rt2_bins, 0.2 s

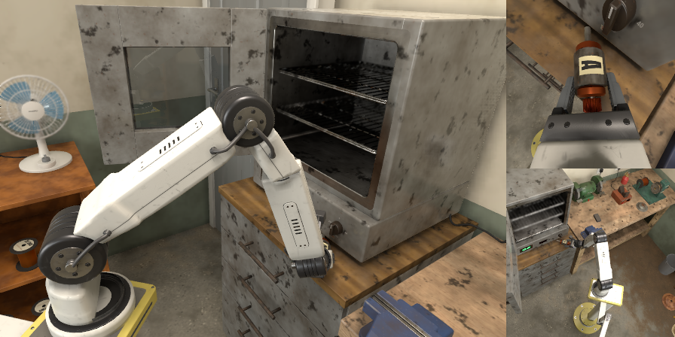R 453 -378 30, 81 -13 -57, -2 -98 20, 47. Camera -247 -339 610, 88 17 -45, 21 -98 3

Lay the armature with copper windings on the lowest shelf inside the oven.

0 122 140 145 132 132 123 115
